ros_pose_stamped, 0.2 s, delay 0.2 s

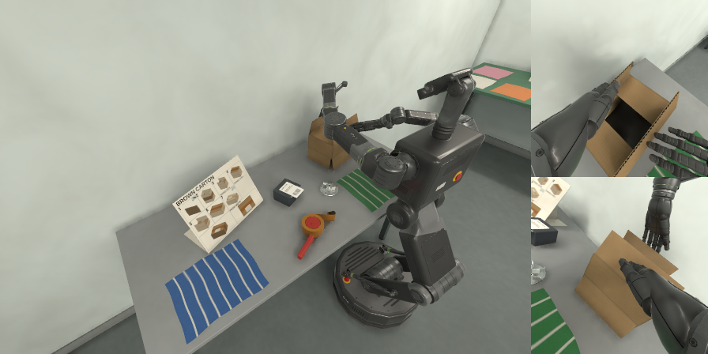R 439 -141 1001, 16 23 -96, 84 48 25, 30, tips 56 104 75, 27 144 97, 6 154 101, -18 144 98, -40 123 85. L 596 -75 1086, -42 -26 -87, -90 22 37, 31, tips 55 -104 74, 25 -147 92, 4 -153 101, -17 -144 98, -42 -125 82. Base. Camera -389 914 1876, 67 -33 -67, -50 -86 -8
right_pose: {position: {x: 0.4395, y: -0.1411, z: 1.0006}, orientation: {x: 0.491, y: 0.860, z: 0.141, w: 0.010}}
right_gripper: {position: 0.0300}
right_thumb: {thumb_x: 0.0556, thumb_y: 0.1037, thumb_z: 0.0746}
right_index: {index_x: 0.0269, index_y: 0.1436, index_z: 0.0972}
right_middle: {middle_x: 0.0063, middle_y: 0.1537, middle_z: 0.1013}
right_ring: {ring_x: -0.0176, ring_y: 0.1443, ring_z: 0.0975}
right_little: {little_x: -0.0399, little_y: 0.1232, little_z: 0.0851}
left_pose: {position: {x: 0.5964, y: -0.0747, z: 1.0865}, orientation: {x: 0.625, y: -0.738, z: -0.037, w: 0.251}}
left_gripper: {position: 0.0312}
left_thumb: {thumb_x: 0.0554, thumb_y: -0.1041, thumb_z: 0.0743}
left_index: {index_x: 0.0251, index_y: -0.1473, index_z: 0.0920}
left_middle: {middle_x: 0.0039, middle_y: -0.1532, middle_z: 0.1014}
left_ring: {ring_x: -0.0174, ring_y: -0.1445, ring_z: 0.0977}
left_little: {little_x: -0.0416, little_y: -0.1254, little_z: 0.0819}
base: {forward: 0.0000, left: 0.0000, turn_left: 0.000}

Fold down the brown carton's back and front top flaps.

right_pose: {position: {x: 0.4495, y: -0.1371, z: 0.9733}, orientation: {x: 0.488, y: 0.861, z: 0.144, w: 0.025}}
right_gripper: {position: 0.0310}
right_thumb: {thumb_x: 0.0565, thumb_y: 0.1030, thumb_z: 0.0747}
right_index: {index_x: 0.0270, index_y: 0.1433, index_z: 0.0975}
right_middle: {middle_x: 0.0002, middle_y: 0.1556, middle_z: 0.0993}
right_ring: {ring_x: -0.0176, ring_y: 0.1452, ring_z: 0.0975}
right_little: {little_x: -0.0402, little_y: 0.1226, little_z: 0.0857}
left_pose: {position: {x: 0.5869, y: -0.0828, z: 1.0851}, orientation: {x: 0.617, y: -0.743, z: -0.040, w: 0.257}}
left_gripper: {position: 0.0186}
left_thumb: {thumb_x: 0.0552, thumb_y: -0.1036, thumb_z: 0.0743}
left_index: {index_x: 0.0302, index_y: -0.1401, index_z: 0.1016}
left_middle: {middle_x: 0.0045, middle_y: -0.1535, middle_z: 0.1018}
left_ring: {ring_x: -0.0170, ring_y: -0.1450, ring_z: 0.0972}
left_little: {little_x: -0.0382, little_y: -0.1240, little_z: 0.0813}
